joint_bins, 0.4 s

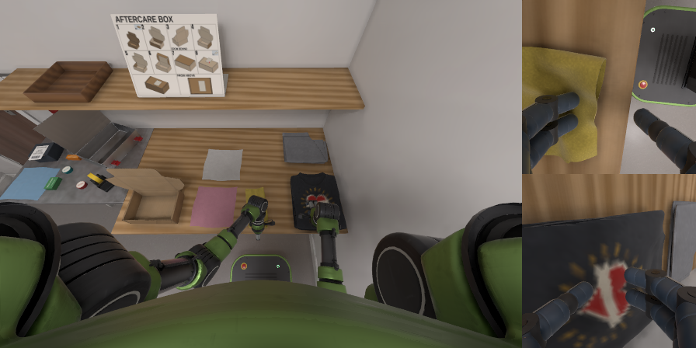R joints 9 -23 111 0 -88 -9, 396 -256 130, 64 0 -77, 77 0 64, 30, tips 0 -24 145, 12 23 147, -12 23 147. L joints -35 1 70 21 -103 34, 317 14 15, 5 0 -100, -100 0 -5, 52, tips 0 32 145, 12 -36 146, -12 -37 146. Torso joints 818. Base. Head 0 60. Camera 99 -1 1007, 50 0 -87, 0 -100 0

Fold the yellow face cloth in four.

128 128 128 128 128 128 60 128 128 128 128 128 128 128 128 128 104 101 155 108 174 148 88 128 127 128 128 127 128 128 129 128 128 128 128 128 128 128
